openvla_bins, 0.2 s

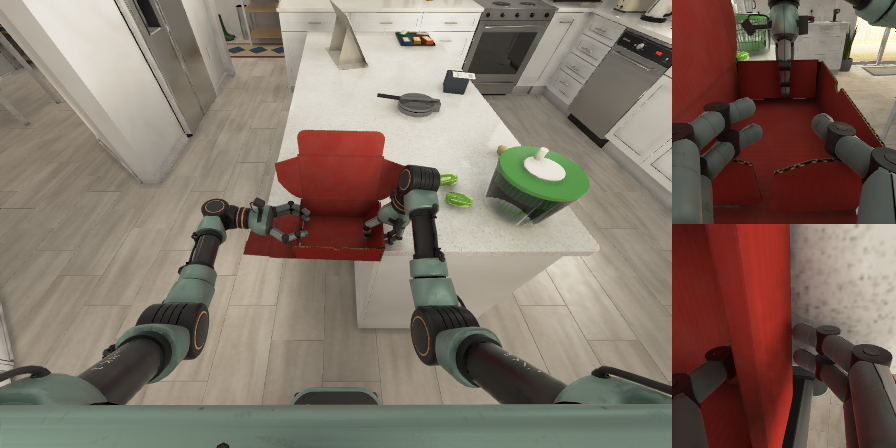R 130 42 740, -24 59 77, 97 17 17, 36, tips 0 -38 146, 12 15 147, -12 15 147. L -91 -1 696, 99 10 9, -3 83 -55, 43, tips 0 32 145, 12 -31 146, -12 -25 146. Base. Head 0 52. Camera 631, 0 -62 -79

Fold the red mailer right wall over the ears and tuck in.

128 128 128 128 128 128 62 128 127 128 128 126 128 128 126 128 128 128 128 128 128 128 95 128 128 128 128 128 128 128 128 128 128 128 128 128 128
